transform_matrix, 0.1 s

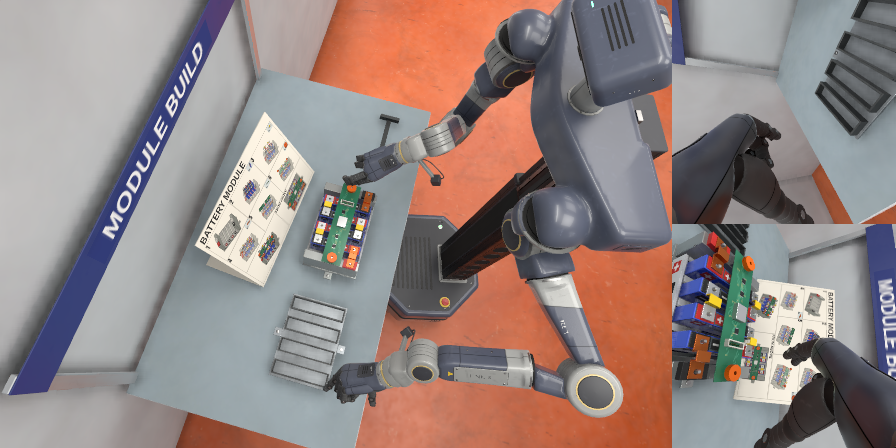R 394 -45 233, 38 -43 -82, 75 66 0, 96, tips 15 -12 123, 24 106 124, 6 106 126, -10 40 66, -22 39 60. L 422 539 192, 15 58 -80, -97 26 0, 70, tips 15 12 123, 15 -104 124, 6 -43 74, -10 -40 66, -21 -39 60. Base. Camera 510 481 1244, -4 -33 -94, -100 -3 5
right matrix: -0.539 0.752 0.379 0.394 0.614 0.659 -0.435 -0.045 -0.577 -0.001 -0.817 0.233; gripper: 0.096; thumb: 0.015 -0.012 0.123; index: 0.024 0.106 0.124; middle: 0.006 0.106 0.126; ring: -0.010 0.040 0.066; little: -0.022 0.039 0.060
left matrix: -0.208 -0.966 0.152 0.422 -0.774 0.258 0.578 0.539 -0.598 0.002 -0.802 0.192; gripper: 0.070; thumb: 0.015 0.012 0.123; index: 0.015 -0.104 0.124; middle: 0.006 -0.043 0.074; ring: -0.010 -0.040 0.066; little: -0.021 -0.039 0.060
base: 0.000 0.000 0.000

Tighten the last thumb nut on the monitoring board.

right matrix: -0.539 0.753 0.378 0.394 0.614 0.658 -0.436 -0.045 -0.577 -0.003 -0.817 0.232; thumb: 0.016 -0.012 0.123; little: -0.021 0.039 0.060
left matrix: -0.208 -0.966 0.153 0.422 -0.774 0.258 0.578 0.539 -0.598 0.002 -0.802 0.192; index: 0.015 -0.106 0.124
